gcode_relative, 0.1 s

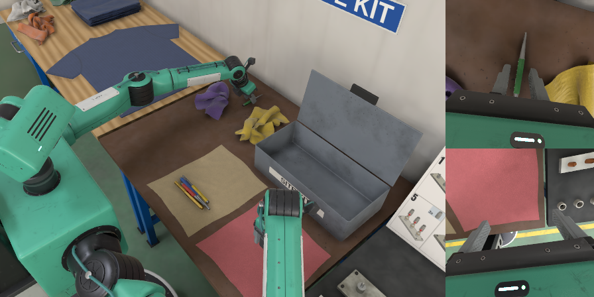R 426 -391 155, 0 0 -100, 0 -100 0, 110. L 914 245 22, 43 -1 -90, 3 -100 2, 33. Base. Camera 49 -682 1012, 43 56 -71, 78 -62 -2

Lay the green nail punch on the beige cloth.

G4 P0
